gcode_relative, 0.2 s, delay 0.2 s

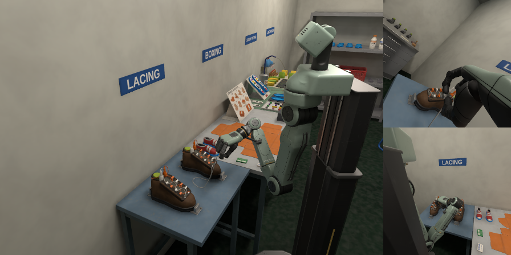R 387 -168 237, 48 17 -86, 70 52 49, 0, tips 20 44 128, 34 64 130, 8 54 76, -13 51 68. Base. Camera 508 1066 1002, 2 -90 -43, -100 -2 -1

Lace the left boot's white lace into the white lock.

G91 G1 X-9.0 Y2.0 Z47.9 A3.3 B-3.7 C0.1 S0.0
M100 (thumb) 1.0 0.0 0.0
M100 (index) 0.1 -1.5 -1.5
